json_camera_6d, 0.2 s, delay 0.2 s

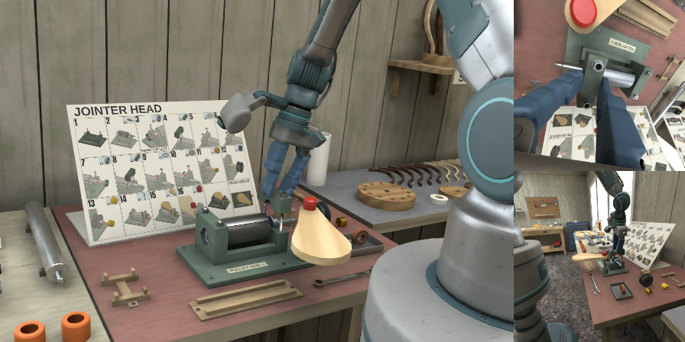R 27 38 1041, -30 94 16, -82 -17 -55, 27. Base. Camera 1283, 8 -95 -30
{"arm": {"position": [0.027, 0.038, 1.041], "rotation": [0.490, 0.301, -0.818, -0.817, -0.170, -0.552], "gripper": 0.027}, "base": [0.000, 0.000, 0.000]}

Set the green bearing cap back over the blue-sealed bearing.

{"arm": {"position": [0.027, 0.047, 1.045], "rotation": [0.490, 0.302, -0.818, -0.817, -0.168, -0.551], "gripper": 0.010}, "base": [0.000, 0.000, 0.000]}
